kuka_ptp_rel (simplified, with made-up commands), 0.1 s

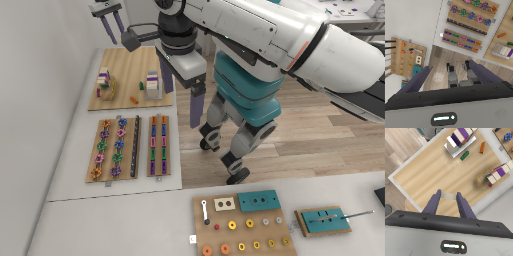R joints 119 76 -117 70 -71 99 68, 411 -534 1015, -7 24 -97, 96 28 0, 49. L joints 127 30 -99 94 -58 98 -117, 423 123 1168, 0 0 -100, 0 -100 0, 128. Torso joints 386. Base. Camera 572 408 1532, -31 -47 -83, -85 52 2

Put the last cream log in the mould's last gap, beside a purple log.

R: PTP_REL {A1 0.15, A2 2.10, A3 0.83, A4 3.64, A5 1.68, A6 -0.57, A7 5.42}
R: GRIP(43.2)
